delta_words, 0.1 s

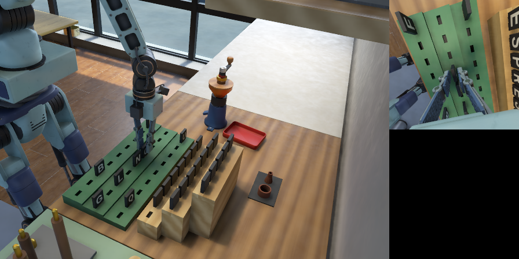R -111 643 804, 0 100 1, 90 1 -43, 22. Base. Camera 714, 4 58 81, 100 -7 0

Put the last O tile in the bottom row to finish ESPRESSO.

R down 8 close 22
